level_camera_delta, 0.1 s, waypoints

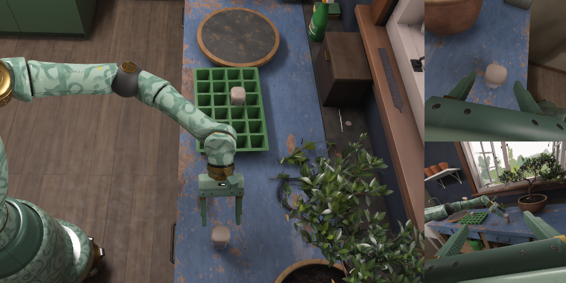R -397 770 183, 91 7 41, 41 2 -91, 110. L 68 1010 375, 4 71 -71, -100 0 -6, 76. Camera 1995, 4 85 52, 100 -4 0

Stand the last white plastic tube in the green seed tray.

R500500500500500500500 L500520480501497500500
